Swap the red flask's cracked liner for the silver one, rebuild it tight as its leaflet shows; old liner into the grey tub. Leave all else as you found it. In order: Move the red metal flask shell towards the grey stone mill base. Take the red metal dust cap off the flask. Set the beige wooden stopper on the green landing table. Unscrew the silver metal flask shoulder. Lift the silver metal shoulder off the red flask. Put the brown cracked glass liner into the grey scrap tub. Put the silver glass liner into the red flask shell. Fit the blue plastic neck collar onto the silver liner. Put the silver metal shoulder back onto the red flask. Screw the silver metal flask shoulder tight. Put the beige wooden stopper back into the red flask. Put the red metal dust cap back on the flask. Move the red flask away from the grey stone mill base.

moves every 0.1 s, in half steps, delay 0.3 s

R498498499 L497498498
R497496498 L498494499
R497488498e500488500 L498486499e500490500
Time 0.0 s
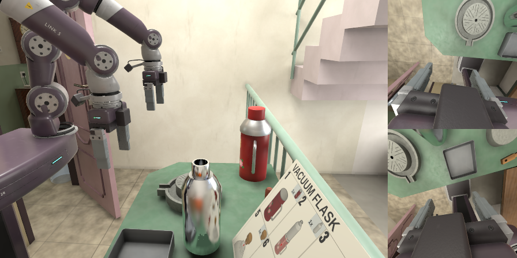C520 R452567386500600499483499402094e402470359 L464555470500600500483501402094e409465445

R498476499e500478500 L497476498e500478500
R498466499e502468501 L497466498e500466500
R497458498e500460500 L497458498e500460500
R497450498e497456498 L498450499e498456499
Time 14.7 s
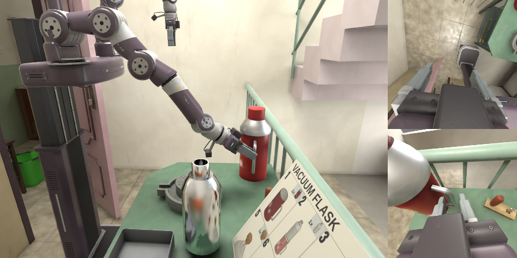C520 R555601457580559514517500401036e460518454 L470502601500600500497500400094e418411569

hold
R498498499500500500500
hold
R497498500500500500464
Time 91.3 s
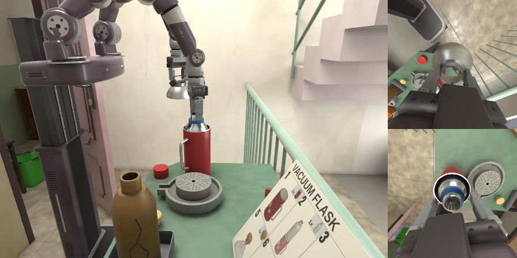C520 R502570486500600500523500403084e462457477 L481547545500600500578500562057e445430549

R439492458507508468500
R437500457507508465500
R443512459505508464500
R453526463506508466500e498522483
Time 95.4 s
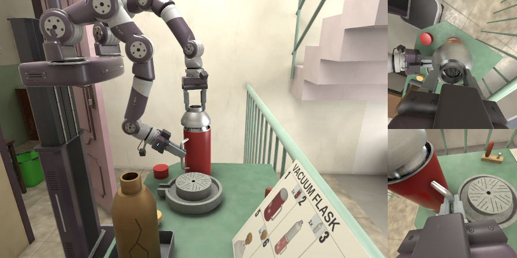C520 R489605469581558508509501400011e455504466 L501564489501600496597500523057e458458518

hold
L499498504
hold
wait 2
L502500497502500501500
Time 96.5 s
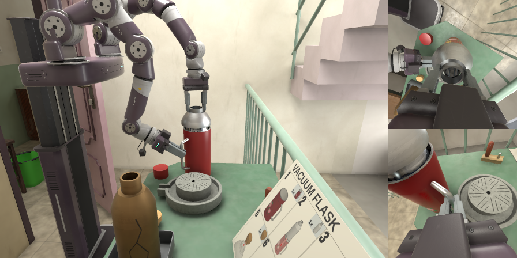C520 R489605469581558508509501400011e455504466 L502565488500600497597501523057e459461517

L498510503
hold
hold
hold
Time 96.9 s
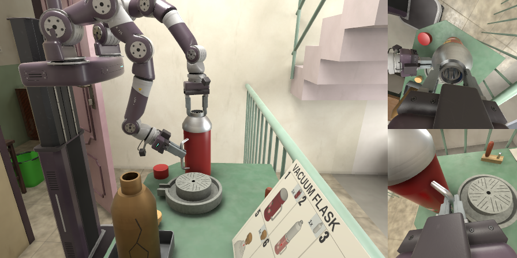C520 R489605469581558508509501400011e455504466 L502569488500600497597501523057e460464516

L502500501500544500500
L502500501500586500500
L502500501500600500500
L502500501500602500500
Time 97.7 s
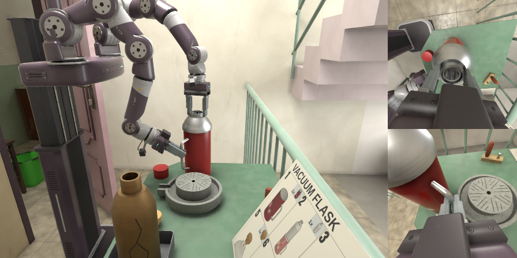C520 R489605469581558508509501400012e455504466 L503569488499600498589500454057e460465516

L497500500500602500500
L496500499500602500500
L496500499500602500500
L497500500499600502500
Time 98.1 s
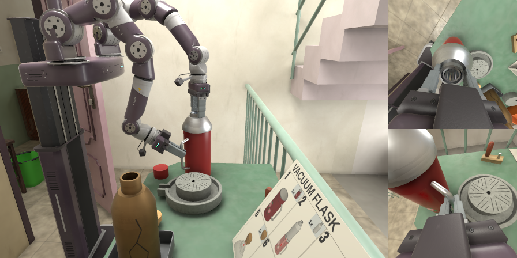C520 R489605469581558508509501400011e455504466 L504569487498600499531500405057e460467516

L496500502499602502500
L494500501500602500500
R498500499499502502500 L494500501500602500500
L495500504499600502500
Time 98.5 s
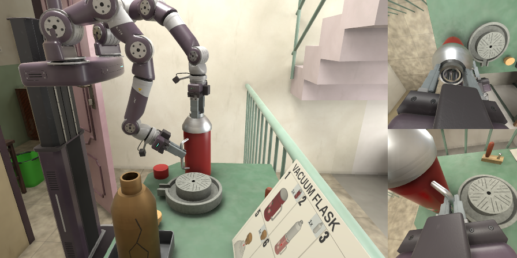C520 R489605469581557508509501400011e455504466 L504569487498600501455501411057e460467515

L495500504499600502500
L495500504502600501500
L495500504502600501500
R497500500 L495500506502602501500
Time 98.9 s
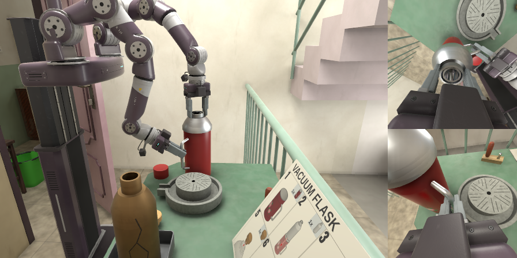C520 R489605469581558508509501400012e455504466 L503569486500600502405501468057e459467514

L497500508499602502500
L497500508500600503500
L497500508502600501500
L497500508500602500500
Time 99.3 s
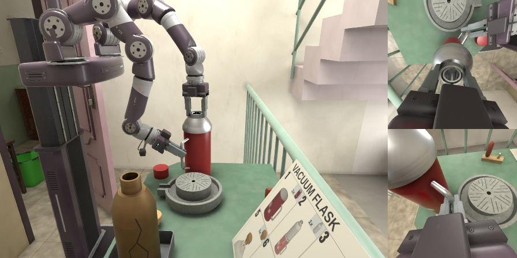C520 R489605469581558508509501400011e455504466 L502570486502600502410501544057e459465514

L499500507502602501500
L501500506502594501500
L501500506501558498500
L499500504501520498500
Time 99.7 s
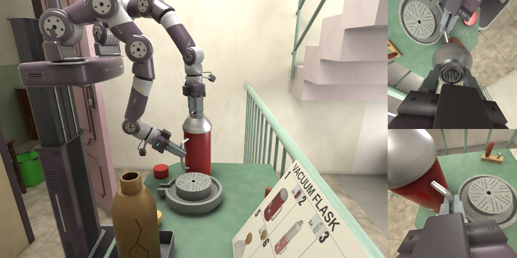C520 R489605469581558508509501400011e455504466 L502570487503600500467501594057e458464515

hold
hold
L500500503500498500513
hold
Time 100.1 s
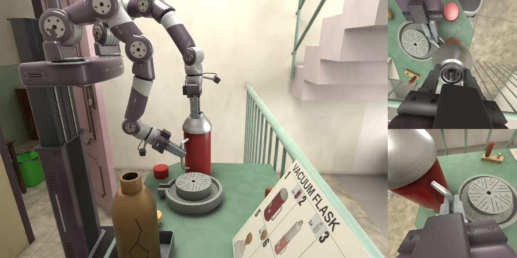C520 R489605469581558508509501400011e455504466 L501570487503600499512501599057e459464515

hold
hold
L499496502501492498500
L499496502501456498500
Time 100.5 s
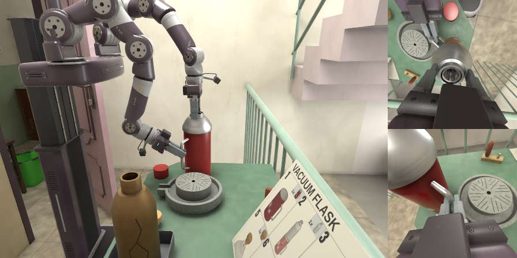C520 R489605469581558508509501400011e455504466 L502570487502600499512501599070e459464515

L499496502500418500500
L500496500500400500500
L500498500502398501500
L500498500500396500500
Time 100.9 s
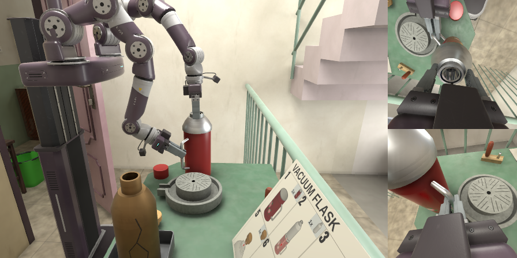C520 R489605469581558508509501400011e455504466 L502570487503600500488500599070e459464515

L499496502500398500500
L499496502500396500500
L499496502500398500500
L499496502500398500500
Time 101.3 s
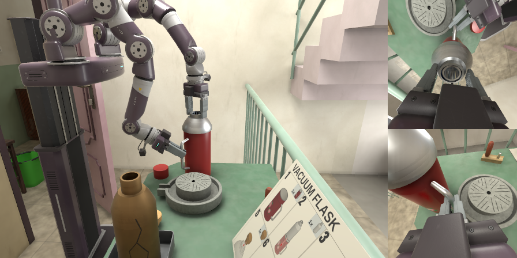C520 R489605469581558508509501400011e455504466 L502570487502600501422501562070e459465515

L499498502500396500500
L499498502500398500500
L499498502498398499500
L499498502498398499500
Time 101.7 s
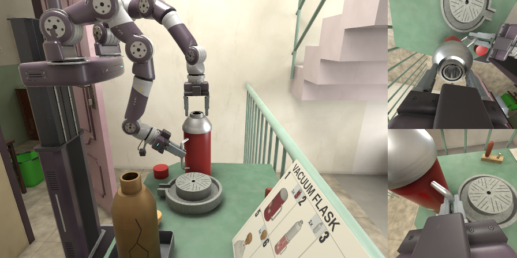C520 R489605469581558508509501400011e455504466 L503569487500600502401500489070e459465515

L497498500500398500500
L497498500500398500500
L499500502501396498500
L499498502501396498500
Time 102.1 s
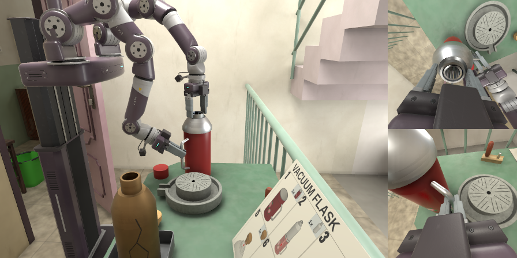C520 R489605469581558508509501400011e455504466 L503569487500600500437500422070e459465515

L497498500498398499500
L497498500498396499500
L498498503500398500500
L499498502501396498500
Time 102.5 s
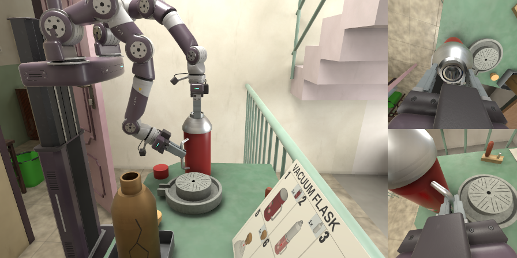C520 R489605469581558508509501400011e455504466 L503569487500600500511500401070e459465515

L499498502501396498500
L497498500500396500500
L497498500500404500500
L499498502500442500500
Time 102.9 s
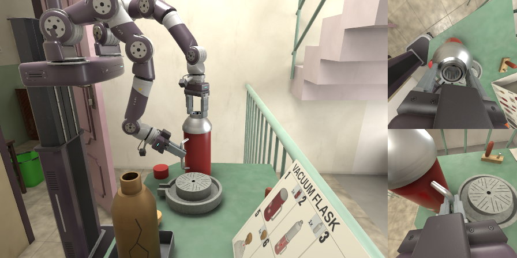C520 R489605469581558508509501400011e455504466 L503569487500600500578500438070e459465515

L499498502500480500500
hold
L496498502500502500460
L496498502500502500460
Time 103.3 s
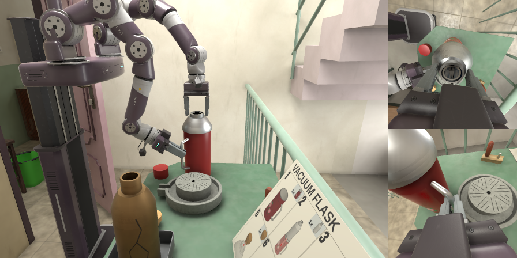C520 R489605469581558508509501400011e455504466 L503569487500600500599500488070e459465515

L499498502500500500460
L499498502500500500490
L499498502500508500490
L499500502500544500490
L499500502498582499500
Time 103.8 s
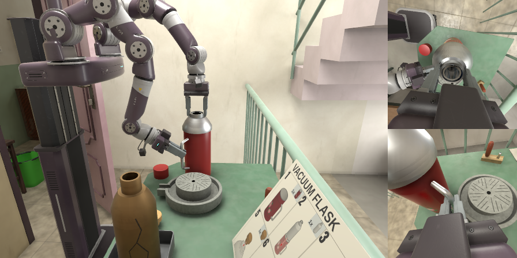C520 R489605469581558508509501400012e455504466 L503569487500600500599500488057e459465515

L499500502498600499500
L499500502500602500500
L497500500500602500500
L496500502498602499500
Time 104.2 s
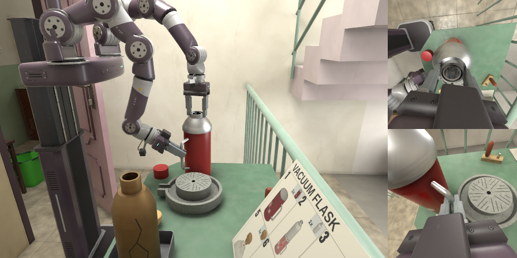C520 R489605469581558508509501400011e455504466 L503569487500600500590500457057e459465515

L496500502499602502500
L499500502499602502500
L498500503499602502500
L498498503498602499500
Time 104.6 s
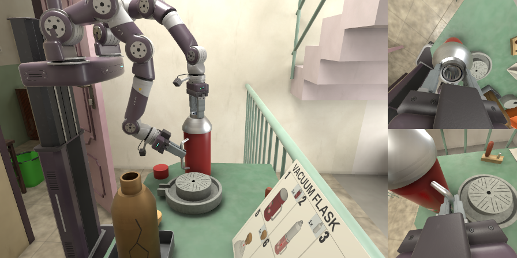C520 R489605469581558508509501400011e455504466 L503569487500600500534500406057e459465515

L498498503497602500500
L498500503499602502500
L498500503499604502500
L496500502499602502500
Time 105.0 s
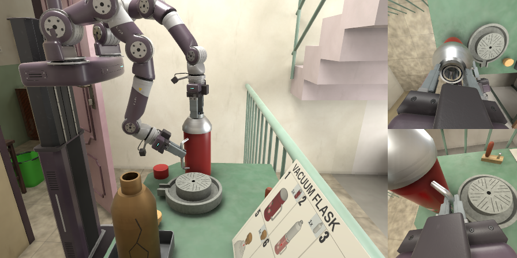C520 R489605469581558508509501400011e455504466 L503569487500600500457500410057e459465515

L498500503499602502500
L498498503499602502500
L498498503499602502500
L498498503499602502500
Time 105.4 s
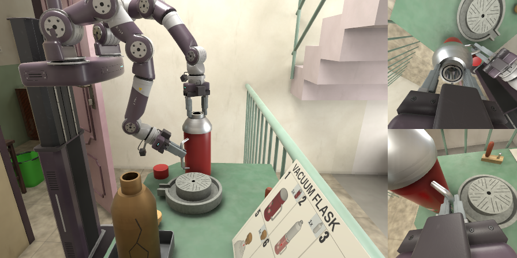C520 R489605469581558508509501400011e455504466 L503569487501600500406501467057e459465515

L498498503500602503500
L499498504502604501500
L499498504500602500500
L499498504500602500500
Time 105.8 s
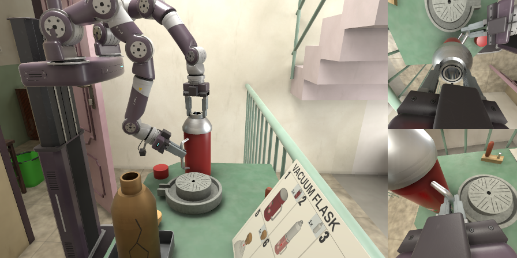C520 R489605469581558508509501400011e455504466 L503569487501600499410501543057e459465515

L500498503502604501500
L500498503500596500500
L500498503500558500500
hold
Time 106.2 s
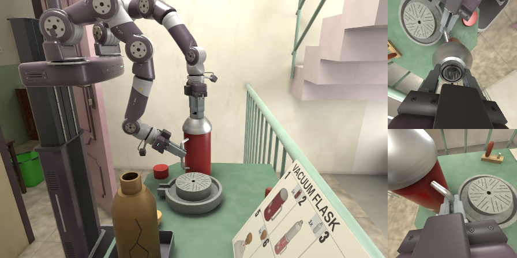C520 R489605469581558508509501400011e455504466 L502570487500600499467501594057e459465515

hold
hold
L500498503501500498513
hold
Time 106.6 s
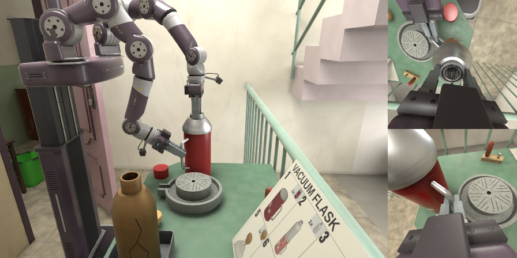C520 R489605469581558508509501400011e455504466 L502570487500600500512500599057e459466515

hold
hold
L497498500500476500500
L497498500500436500500
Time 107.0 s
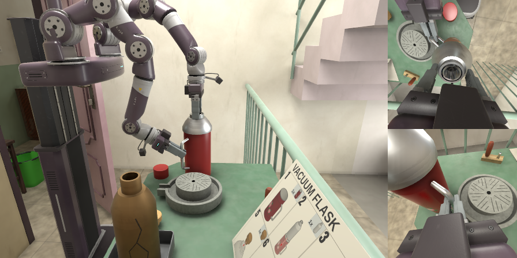C520 R489605469581558508509501400011e455504466 L503570487500600500513500599070e459466515

L497498500500408500500
L499498502500400500500
L499498502500400500500
L497498500501400498500
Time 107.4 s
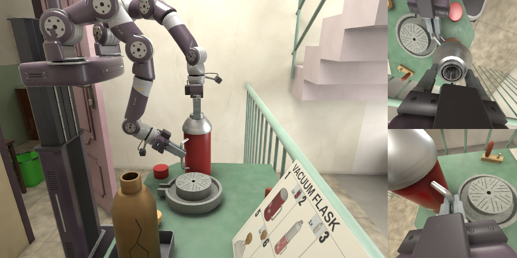C520 R489605469581558508509501400011e455504466 L503570487500600500490500600070e459466515

L496498502501400498500
L498498503500402500500
L499498502500400500500
L500498500500400500500
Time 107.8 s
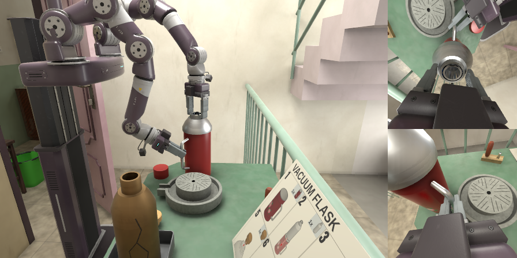C520 R489605469581558508509501400011e455504466 L503570487500600500424500565070e459466515

L497498500500400500500
L497498500500400500500
L497498500500400500500
L499498502500402500500
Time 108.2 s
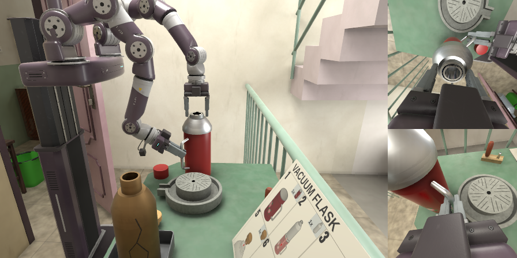C520 R489605469581558508509501400011e455504466 L503570487500600500400500495070e459466515

L499498502500400500500
L499498502500400500500
L496498502502400501500
L496498502502400501500
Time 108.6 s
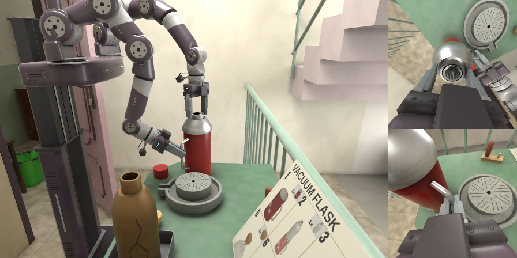C520 R489605469581558508509501400011e455504466 L503570487500600500431500427070e459466515

L497498500500400500500
L499500502501402498500
L499500502501400498500
L497498500500400500500
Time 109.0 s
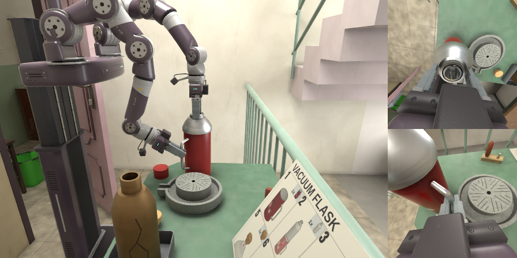C520 R489605469581558508509501400011e455504466 L503570487500600500501500400070e459466515

L496498502500424500500
L498498503500464500500
L499498502
hold
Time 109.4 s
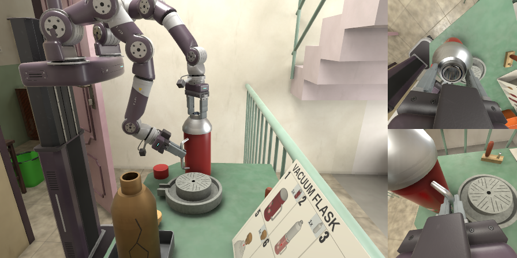C520 R489605469581558508509501400011e455504466 L503570487500600500569500428070e459466515

L497498500498502499460
L497498500498500499460
L499498502500500500460
L499498502500500500490
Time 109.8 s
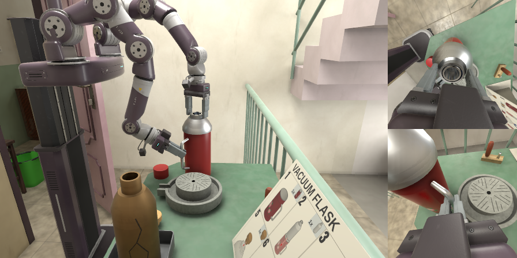C520 R489605469581558508509501400011e455504466 L503570487500600500580500440070e460466515

L497498500500524500490
L499500502500566500490
L499500502500594500500
L496500502500602500500
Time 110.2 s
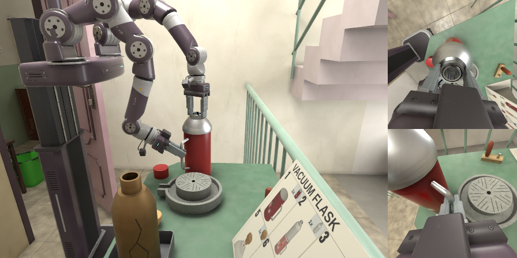C520 R489605469581558508509501400011e455504466 L503570487500600500580500440057e460466515

L496500502500604500500
L498500503500604500500
L498502503500604500500
L498502503500602500500
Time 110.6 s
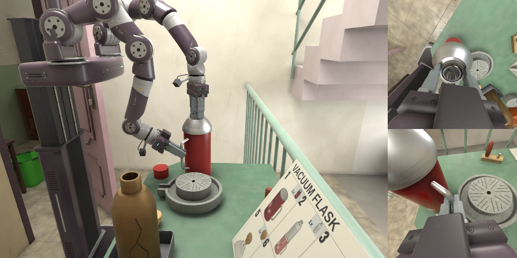C520 R489605469581558508509501400011e455504466 L503570487500600500531500405057e460466515

L498502503499602502500
L498502503499604502500
L498502503499602502500
L498502503499604502500
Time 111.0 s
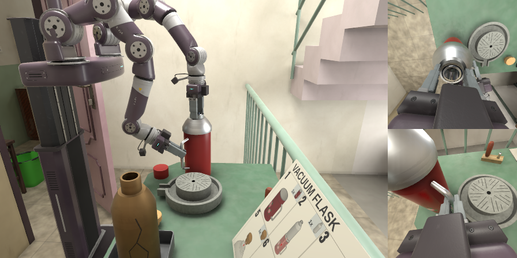C520 R489605469581558508509501400011e455504466 L503570487500600500454501411057e459466515

L498504503499602502500
L498504503499602502500
L498504503499594502500
L499504504499580502500
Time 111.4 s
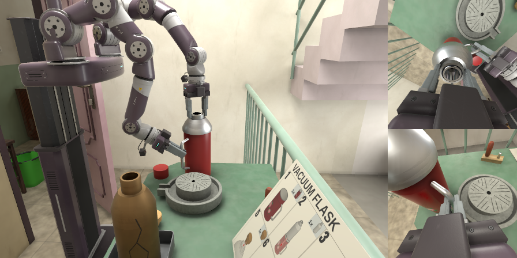C520 R489605469581558508509501400011e455504466 L503570487501600500405501470057e459466515

L499502504500570500500
L498502503500568500490
L499502502500554500490
L496500505502528501490
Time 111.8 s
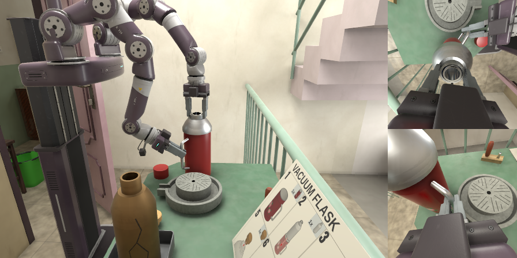C520 R489605469581558508509501400012e455504466 L503570487500600500408500538055e460466515

L495500504502510501490
L493500502502504501490
L493500502502504501490
hold
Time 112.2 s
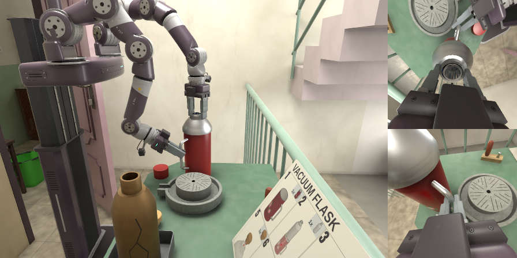C520 R488605469581558507508501400012e455504466 L503570487500600499426501568057e460467515

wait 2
L495500504502522501500
L495500504500536500500
L493500502500528500500
hold
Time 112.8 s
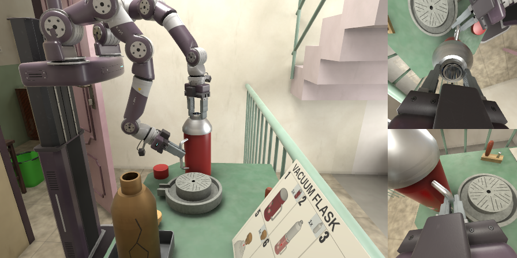C520 R488605469581558508509501400012e455504466 L503570487501600500427501569057e460467515

hold
hold
R506500499497500500525 L495500504500502503521
hold
